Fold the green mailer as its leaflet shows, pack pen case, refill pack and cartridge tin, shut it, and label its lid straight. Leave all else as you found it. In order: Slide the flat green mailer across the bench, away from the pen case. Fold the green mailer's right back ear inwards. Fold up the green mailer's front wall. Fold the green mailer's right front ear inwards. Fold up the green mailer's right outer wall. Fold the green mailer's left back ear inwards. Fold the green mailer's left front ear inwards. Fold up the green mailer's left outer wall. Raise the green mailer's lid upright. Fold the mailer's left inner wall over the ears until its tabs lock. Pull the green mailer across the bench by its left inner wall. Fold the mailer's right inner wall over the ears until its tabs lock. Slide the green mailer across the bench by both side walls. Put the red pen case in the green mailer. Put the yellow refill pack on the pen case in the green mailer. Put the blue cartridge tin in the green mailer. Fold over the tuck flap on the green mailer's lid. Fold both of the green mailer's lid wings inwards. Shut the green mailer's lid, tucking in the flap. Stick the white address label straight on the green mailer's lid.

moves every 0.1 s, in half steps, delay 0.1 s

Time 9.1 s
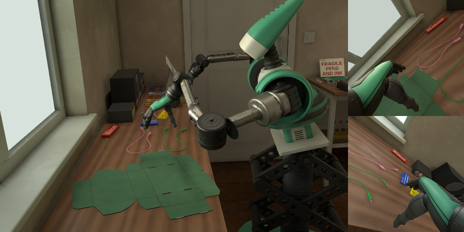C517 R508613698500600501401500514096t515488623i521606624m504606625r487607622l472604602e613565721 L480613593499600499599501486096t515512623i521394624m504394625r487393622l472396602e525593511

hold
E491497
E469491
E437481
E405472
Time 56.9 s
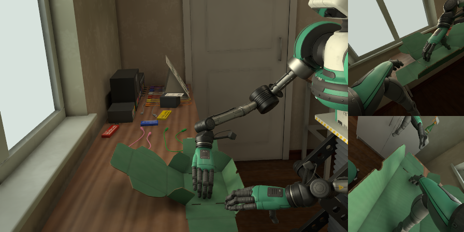C517 R521651524489599500497500400096t514472614i521621615m504623614r488623611l471619591e589593598 L550641466462586533588545484096t515530613i521378614m504376613r487377610l471382592e655579408

Rt501502501i500499500m500498501 L608550490472504532500t498504495r500495496l499496495
Rt501501501 L586568516478502522500t499502498i500498498l499498497
Ri500499501 L554584550490500510500t500501499
L510576570m500499500
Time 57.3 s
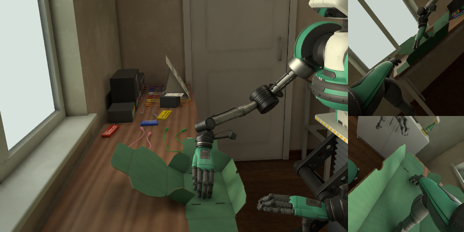C517 R521651524488599501497500400096t514472614i521622614m503624614r488623611l471619591e589593598 L571653466446582519577557472096t514536606i521370607m504370608r487370605l470377586e683581430

Rt501504502i500498501 L468550570t501500500
Rt501506503i500497501m501497502 L444514544
L438480508500504498500
Ri500497502 L436464488500510498500
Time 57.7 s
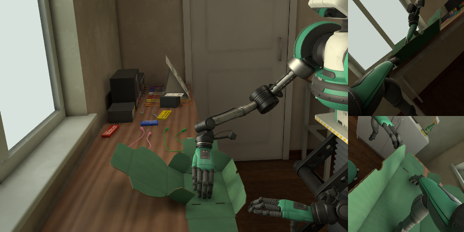C517 R521651524489599500497500400096t514472613i521621614m504623614r488623611l471619591e589593598 L565661478446582520577558472096t515536606i521370607m504369608r487369605l470377586e679592442

Rt502507504i500497502 L434462488500518500500
L434466498502526500500
L438472514502532498500
L448478528500534498500
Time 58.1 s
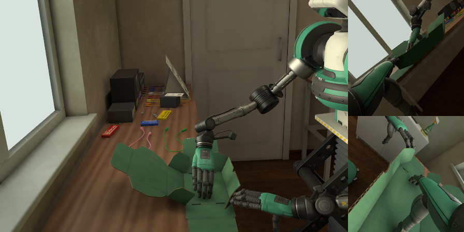C517 R521651524489599500497500400096t514471613i521620615m504623614r488623611l471619591e589593598 L551653477449582528571558460096t515536606i521372608m504370608r487369605l470377586e663592424

Rt501506503 L460486538500534500500i501498498
Ri500498501 L480496544500530500500
L498506552500522500500i501497498
Rt501504503m500498502 L506508544500514500500
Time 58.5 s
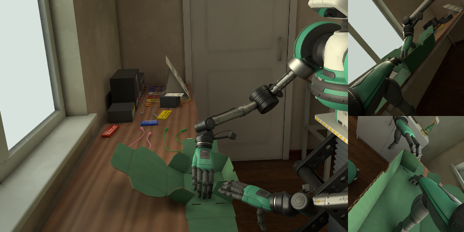C517 R521651524489599500497500400096t514472613i521621614m504623614r488623611l471619591e589593598 L545650486457582538560558445096t515536606i521371607m504369608r487369605l470377586e641587411

Rt501503502i500498501 L504504522
Ri500499501 L496498490500498498500
L488494460500492500500i501500500
Rm500498501 L496496446500482500500
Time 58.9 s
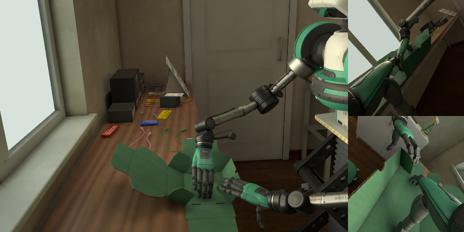C517 R521651524489599500497499400096t514471613i521621615m504623614r488623611l471619591e589593598 L545651488458582540559558444096t515536606i521369606m504369608r487369605l470377586e638588411

Rt501503502 L518506446500470500500i501501501
Rt501502501i500499500m500499501 L524510458500470500500i500501501
L514508476
L500502494498494500500
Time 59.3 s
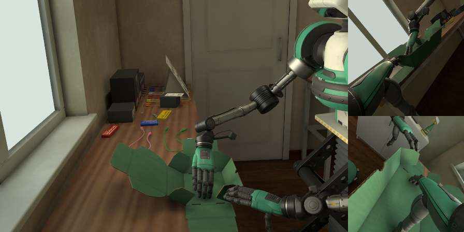C517 R521651524489599500497500400096t513471613i521621614m503623614r488623611l471619591e589593598 L548651478452581532568558455096t515536606i522370607m504369608r487369605l470377586e652589414

Rt502503502
Rt502504502i500498501m500498501 L498502500
L500502500
L508516504506490510500
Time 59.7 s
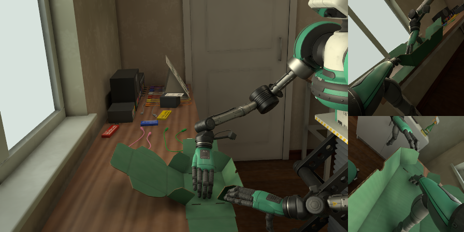C517 R521651524489599500497500400096t514472614i521621614m504623614r488623611l471619591e589593598 L548651477451582531569558456096t515536606i521370607m504369608r487369605l470377586e654589416

Rt501503502m500497502 L520536508512476524500
R504522504t501502501i500498501 L530550508514464534500e587560668
Rt501502501m500498502 L532560508514460538500e554548676
L524572510512462534500e504540644
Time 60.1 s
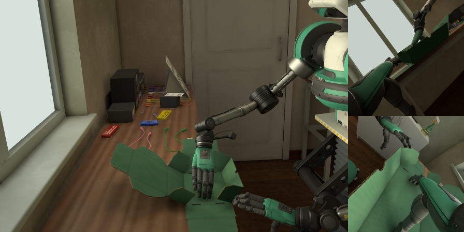C517 R521651524489599500497500400096t514472614i521621614m503623614r488623611l471619591e589593598 L553659479431568526563574474096t515536606i521370607m504369608r487369604l470377586e667598438

Ri500499501 L506590512508474524500e452542586
Rt501501501 L474584506504486514500
Rt501500500 L438556500502494504500
L432514496500500496500
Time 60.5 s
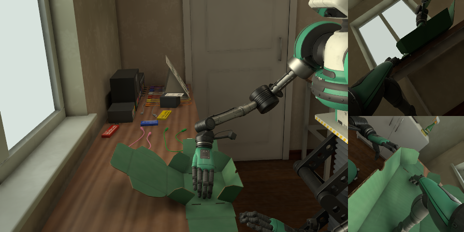C517 R521651524489599500497500400096t514472614i521621614m504624614r488623611l471619591e589593598 L551675480417553517552585489096t515536606i521370607m504369608r487369604l470377586e660607459

L458468488498508494500
Rt501500500 L482442486498516494500
L486442492498526492500
L480450500498534492500
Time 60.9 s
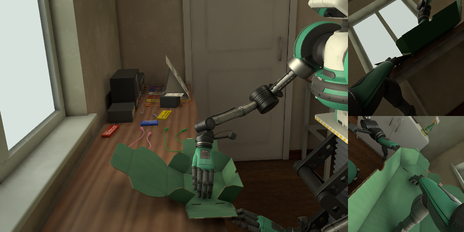C517 R521651524489599500497500400096t514472613i521621614m503623614r488623611l471619591e589593598 L543668478421556523554583484096t515536606i521370607m504371609r487369604l470377586e655608454

L478458504498538492500
L480464510498538494500
L482470516498538494500
L488478528496532494500i501497498
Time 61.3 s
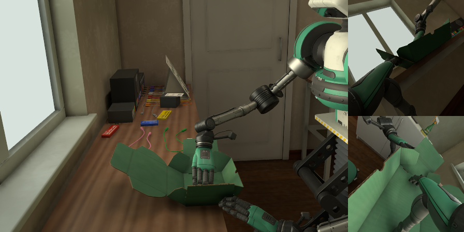C517 R521651524489599500497499400096t513472613i521621615m503623614r488623611l471619591e589593598 L539659481435561544551579465096t515536606i520373609m504369608r487369604l470377586e647602430

L494488548496520494500i502496497
L498494552498510496500
L498498532
L498502498500500502500i505497498
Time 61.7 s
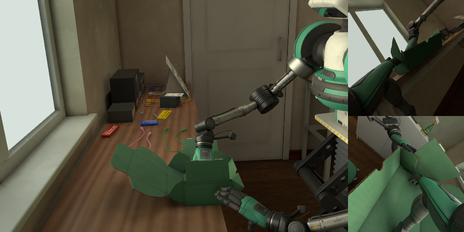C517 R521651524489599500497499400096t513472613i521621615m504623614r488623611l471619591e589593598 L539657489441564550549577460096t515536606i518370607m504369608r487369604l470377586e643601428

L498508462500494502500
L518508448500488504500i505499499
L558506462502482504500i503501501
L580492476502478504500
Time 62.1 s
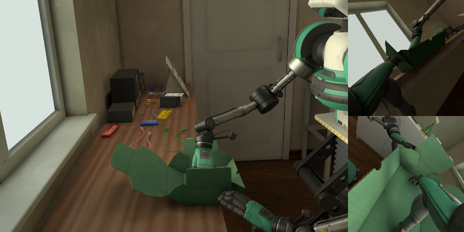C517 R521651524489599500497499400096t514472613i521621615m504623614r488623611l471619591e589593598 L542657481437562547550579464096t515536606i522368605m504369608r487369604l470377586e646601428

L574466474500482502500i501501501
L554442468500490502500i499501501
L536428462i498501501
Ri501500500 L522436468500498500500i498501501
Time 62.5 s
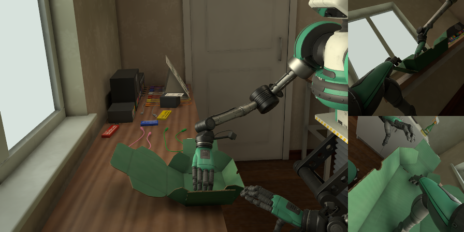C517 R521651524489599500497499400096t513472613i521621615m503623614r488623611l471619591e589593598 L556648475431560540552580470096t515536606i523370606m504369608r487369604l470377586e665594429

L508466484
hold
Rt502501501
hold
R502520504 L498500500
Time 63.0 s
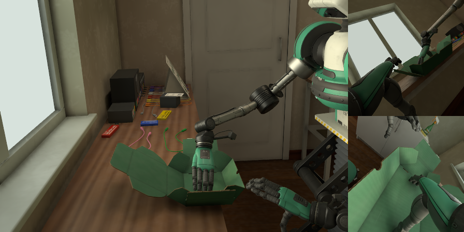C517 R521651524489599500497499400096t514471613i521621614m504623614r488623611l471619591e589593598 L558642472431560540552580470096t515536606i521370607m504369608r487369604l470377586e670588425

Rt501502501e500510504 L498498500e504504500
Ri500499500e500520510 Le506510498
Re500528512 L498502500e506512494
R502522506e500526508 L496502500e504510494
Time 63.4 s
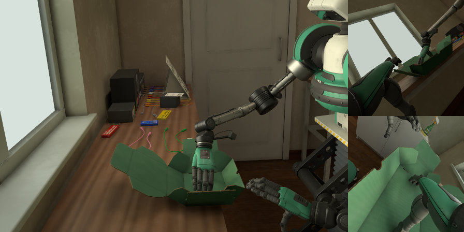C517 R521651524488599500497500400096t514472613i521621614m504623614r488623611l471619591e588594599 L559642472431560540552580470096t515536606i521370607m504369608r487369604l470377586e671589425

Re502518504 Le502506498
Rt501502501i500499501
Rm500498501
hold
L498502500
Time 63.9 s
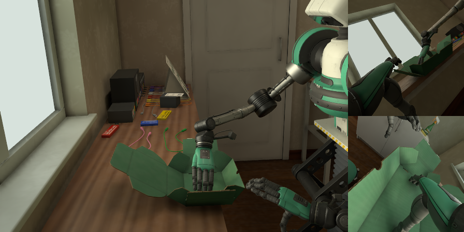C517 R521651524489599500497500400096t514473614i521621614m504624614r488623611l471619591e588597601 L558642472431560540552580470096t515536606i521370607m504369608r487369604l470377586e672590424

Rt501501501
R504506504t501500500i501500500m500498501l500501499 L478480498492494494500t500495505i500506505m500506505r500506505l502506506
R504478504t502497498i500503497m500502498r500504497l499503497 L442442492480482486500t500489509i500512509m500511509r500511509l502511511
R502462500508500498500t502493495i500507494m501506495r500507494l498506494 L418412490472474480500t500488509i500512510m500512510r500512510l502512511
R500462494526500500500t501492494i500508494m500507494r500507494l498505494 L414404490472470480500t500491507i500512509m500512509r500512509l500511509
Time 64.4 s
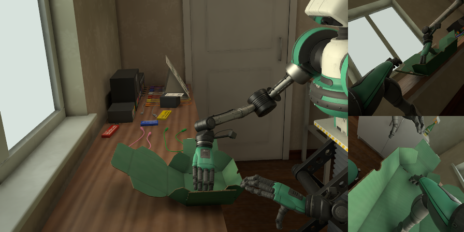C517 R521648525490599501497501400096t515470613i521623613m504624613r488625610l471621589e587596602 L550634470432568527560573468096t515529613i521378614m504377615r487377611l472386595e670590422

R502474492540498500500t500495495i500506496m500505496 L410410488484470478500t500494504i500512508m500512508r500512508l500510507
R498478494544498500500r500502498 L400420490504472470500t500496502i500514507m500513506r500513506l500511507
R490480504542494504500t500499498 L394438498518474460500t500496502i500514505m500513504r500513504l500509505
R478482524538486510500i500500499 L394458504528480454500t500495503i500512503m500512502r500512501l500507504
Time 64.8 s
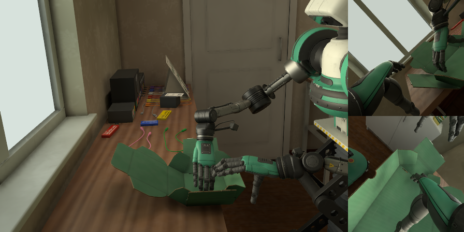C517 R521643525489596526498526403096t515464607i521630608m504630608r488631605l470623586e580591596 L533618468442581510577559476096t515521618i521391623m504390624r487390620l472398603e655597419

R468484546530476516500 L396474508536486452500t500492505i500509501m500511501r500511500l501509504
R458486562522468518500 L398480508540492454500t500492504i500510500m500512500r500512500l501509503
R466490554514472514500 L400484510546496460500t500488503i500510499m500511499r500513500l500509502
R484496526506486508500 L400490508554498468500t500488502i500510500m500511500r500513500l500506501
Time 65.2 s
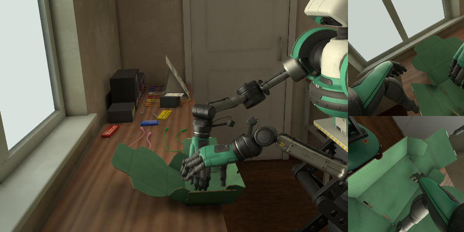C517 R514638534473586544509548413096t515464606i521630607m504630608r488631604l470623586e575586596 L511611469471592526595531497092t515513623i521407626m504406626r487406621l473409609e621599418

R496508504 L406504508558498470500t500490501i500505500m500506500r500505500l500505500
R500524500 L420524508556494468500t500490500i500505500m500505500r500504500
R502534500 L436544510552492464500t500489500i500504500m500504500
R502536500 L452560510550492460500t500490500
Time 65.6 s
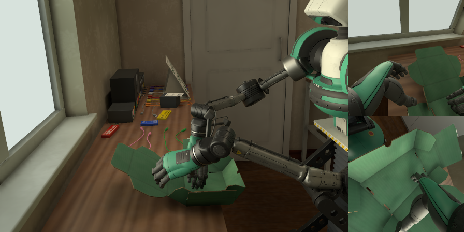C517 R511640538468583545513551415096t515464606i521630607m504630608r488631604l470623586e575585598 L492612473493579561600505506068t515499625i521416625m504416625r487417621l473417609e600598427

R502534502 L466570510548490458500t500498500i500503500
R500532504 L472578508546486458500t501485499i500510499m500506499
Ri503503500 L472580506544484456500t500497500i500501500m500501500
L474576506544482456500t500498500i500499500
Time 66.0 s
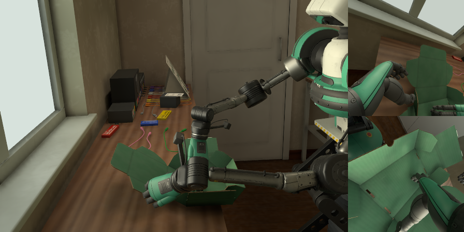C517 R512642537467586540514546413096t515464606i519627607m504630608r488631604l470623586e577586598 L485624477508551586595471508053t515489625i521422625m504420625r488419621l473418609e589597438

Ri504503500 L482556506532484468500i500495500
Ri505503500 L492528504514490484500t500501500
Lm500499500
Ri506501501
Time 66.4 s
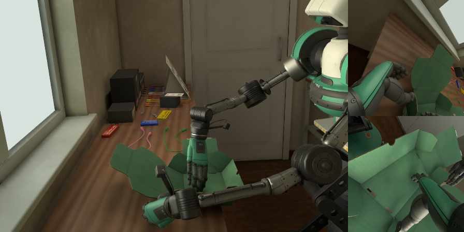C517 R511642537468586539514545412096t515464606i518631606m504630608r488631604l470623586e577587598 L482634479508527596585448507052t515487625i521420625m504420625r488419621l473417609e582594445

R502526502i507499501
Ri508498502
hold
Ri508497503 L496504498
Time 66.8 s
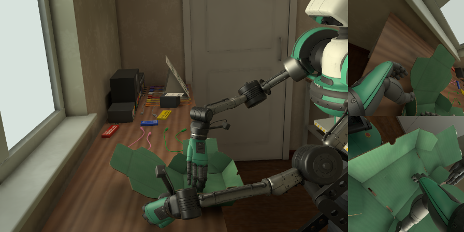C517 R511643537468586539513545412096t515464606i518632605m504630608r488631604l470623585e577587598 L482634478508528596585448508052t515487625i521420625m504420625r488419621l473417609e582594444

Ri509497503
Ri509496503
L498502498
Ri509496504
Ri509495504 L498502502
Ri510495504 L498500522
